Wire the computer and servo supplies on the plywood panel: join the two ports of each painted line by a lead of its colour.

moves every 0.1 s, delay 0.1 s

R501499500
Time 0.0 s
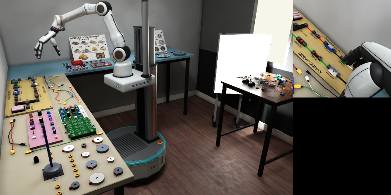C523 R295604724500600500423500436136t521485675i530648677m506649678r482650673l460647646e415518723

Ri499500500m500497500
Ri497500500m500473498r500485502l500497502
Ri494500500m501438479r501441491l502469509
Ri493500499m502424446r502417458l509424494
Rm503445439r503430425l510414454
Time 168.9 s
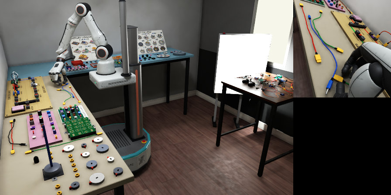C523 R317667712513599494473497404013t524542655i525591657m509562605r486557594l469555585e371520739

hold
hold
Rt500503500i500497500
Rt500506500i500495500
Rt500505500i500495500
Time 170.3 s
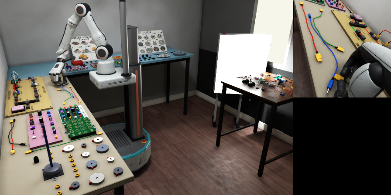C523 R317667712512599494473497404001t525549654i526581656m509562603r486557592l470556583e371520739

R501494500t500505498i501495498m500500495r500500496l501501496
R500489500t500506498i501494498r500500496
R500486501t500507498m500500496r500501496l500501497
R501491501500499500500i501493497m500500496r500501496l500501497
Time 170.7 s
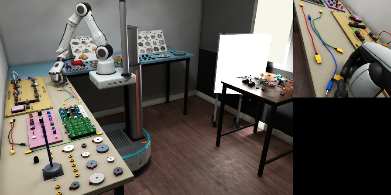C523 R317663712512599494472497404001t524549654i526580656m509562597r486557587l470557578e375518739

R501497500
Rt501507497m500500496r499501496l500501497
hold
R500498500m500501497r500501497l500501497
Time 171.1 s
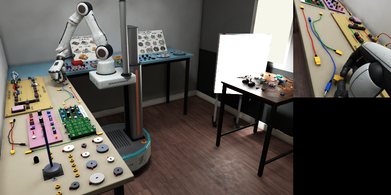C523 R317662712512599494473497404000t524549655i526580657m509562592r486558582l469558574e375518739

R499488499499499501500m500502498r500502498
R497479496499497503500
R491480487500493506500
R483485478501488508500m500500499r499502499
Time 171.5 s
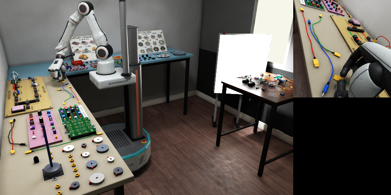C523 R316656711509599493476496403001t524549655i526580657m509564590r486560580l469559572e380516737

R480488475502485509500
R481490476502485509500
R482494476500484509500
R483499474498484508500
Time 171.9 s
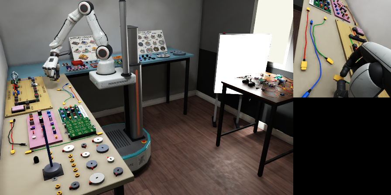C523 R306651699495600497503497400001t524549655i526580657m509564589r485561579l469559572e378517733

R485506473497484507500
R488511470497483506500
R495512467497482505500
R501511467498483504500
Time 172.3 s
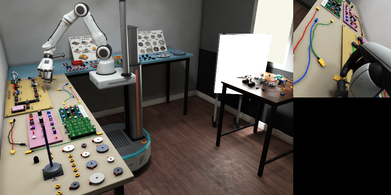C523 R301655685488599492529495404001t525549655i526580657m509564589r485561579l469559572e368521729

R505514471498486503500
R505518478499491502500
R504519489499495501500
R502516497499498499500t501506497i501495498
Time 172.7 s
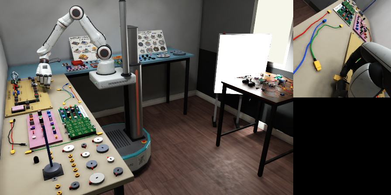C523 R302662675487599489543496410001t525549655i526580657m509564589r485561579l469559572e361525724

R499511500502498494500t500502499i500498499
R497507499505498490500t500499500i500501500
R497507499507498488500t500498501i500501500
R498505499508497487500i500501500
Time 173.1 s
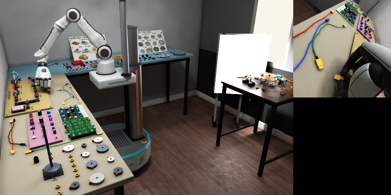C523 R302666674497600494546496411003t525548655i526582657m509564589r485561579l469559572e354531721

R498502500508497487500
R499501500507498488500t499500500
R499501501504499493500
R500501501t497500500
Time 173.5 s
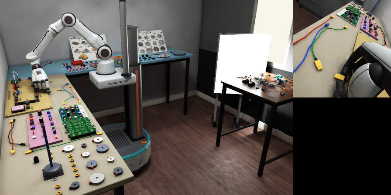C523 R302667674514599505548498413004t527547655i526582657m509564589r485561579l469559572e348537717

Rt497500500r501500500l499500500
Rt496500500
Rt497502499m500498508r501497507l500498506
Rt499509496i501493496m500498514r500496512l502497511
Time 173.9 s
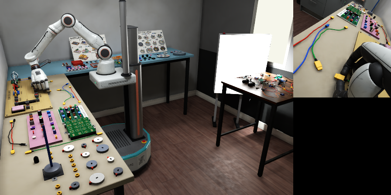C523 R302667675514599506548498412004t526548655i526583657m509564589r486561580l468559572e348537717

Rt500515493i502487493m500499509r499498507l502498507
Rt501519491i503483491m500501499r499501498l501501499
Rt500518492i503485492m500500496r500500496l501501497
R501499500m500500496r500501496l501501497
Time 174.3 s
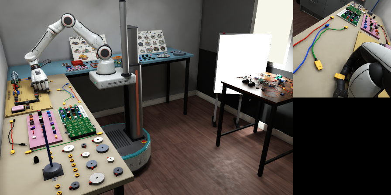C523 R302667675514599506548498412000t526550654i526580655m509562597r486558585l469557578e348537718

R501496500m500500496r500501496l501501497
R500492500500500500500m500500496
R500490500m500500496r500501496l500501497
R501492500m500501497r499501497l500501497
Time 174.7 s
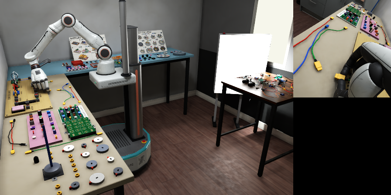C523 R302665674514599506548498412000t524550654i526581655m509562592r486559582l470559575e349536718

R501496501
Rt503517492m500502498r499502499
hold
hold
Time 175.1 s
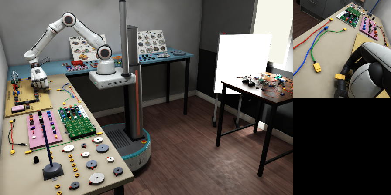C523 R302663674515599506548498412001t525550654i526581655m509564589r485561580l469560572e349536718

hold
hold
R502499500
hold
R501499501
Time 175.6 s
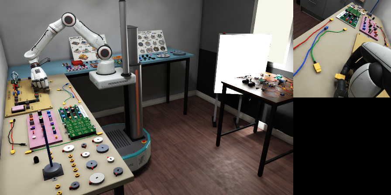C523 R303663674515599506548498412001t525550654i526581655m509564589r485561580l469559572e349535718

hold
hold
R501487501499500501500
R501475501497500504500
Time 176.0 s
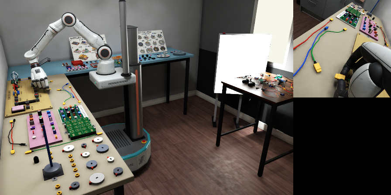C523 R302662675514599505548498412001t525550654i526581655m509564589r485561580l469559572e350534718

R499467504494500509500
R496468507492500512500
R491474509491500514500
R486481511490500515500
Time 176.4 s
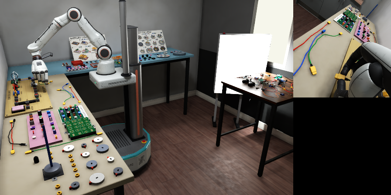C523 R298648677494600492549496413001t525550654i526581655m509564589r485561580l469559572e362525724

R484488513490500516500
R482491515490500516500
R482493515491500516500
R481494514491500516500
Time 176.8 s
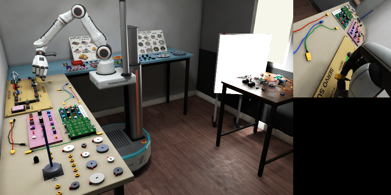C523 R289643682471593477550494414001t525550654i526581655m509564589r485561580l469559572e368521729

R481496514491501517500
R481497515491501517500
R481498515491501517500
R480498514491501517500
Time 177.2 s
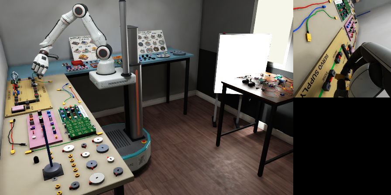C523 R279642687449579465551494414001t525550654i526581655m509564589r485561580l469559572e368521734

R480499513492501517500
R480501514492501517500t504517493
R479503514492501518500
R479507514492501517500
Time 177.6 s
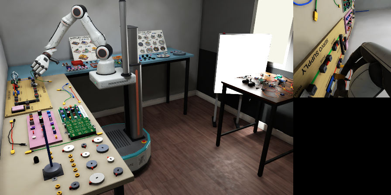C523 R269641692433561457551496414001t526550654i526581656m509564589r485561580l469559572e363524738

R483515512493501514500
R487523508495501511500
R494523504497501507500
R499517501499501504500
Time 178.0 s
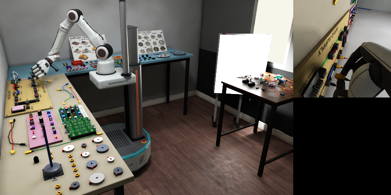C523 R263649696424545453551496414001t526550654i526581656m509564589r485561580l469559572e352533743

R502509500
hold
R501499500
hold
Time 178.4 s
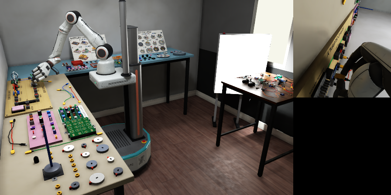C523 R263652696423544454550497414001t526550654i526581656m509564589r485561580l469559572e350534743

hold
R501501500503499501500
R501503499505497502500
R501503499
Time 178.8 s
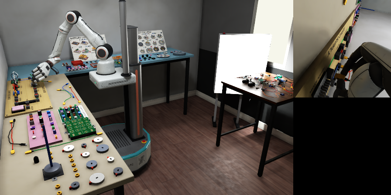C523 R263652696423544454552501415001t526550654i526581656m509564589r485561580l469559572e350534743

R501503500
R501504500
R501504500
hold
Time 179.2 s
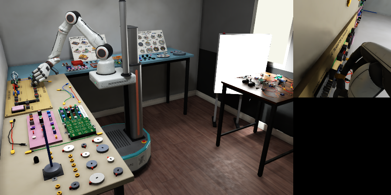C523 R263654695423545454553502415001t526550654i526581656m509564589r485561580l469559572e349535743

hold
R501502500
R501503501
R501503501
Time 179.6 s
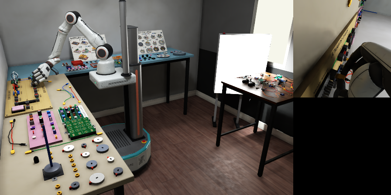C523 R263655696423545454552502415001t526550654i526581656m509564589r485561580l469559572e349535743

R501503500
hold
hold
R501503501
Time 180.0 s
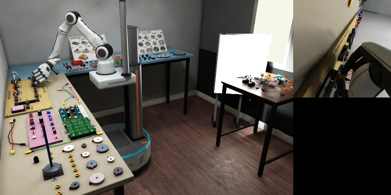C523 R263655696423545454552502415001t525551654i526581656m509564589r485561580l469559572e349535743

R500504501
R500504500
R501504500
hold
